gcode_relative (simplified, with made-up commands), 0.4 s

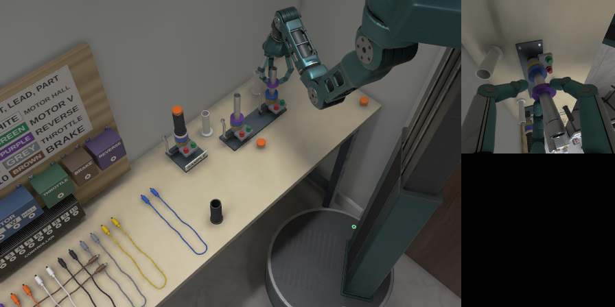R 356 -308 163, 0 35 -94, -35 88 32, 42, tips 0 -28 151, 27 16 151, -24 14 151. Base. Camera 210 829 1338, 15 -55 -82, -97 -24 -1

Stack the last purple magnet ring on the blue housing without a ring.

G91 G1 X0.0 Y0.5 Z-26.2 A4.9 B7.1 C0.8 S26.6
M100 (thumb) 0.0 1.6 0.2
M100 (index) -2.0 -1.3 -0.3
M100 (middle) 1.5 -0.7 0.0
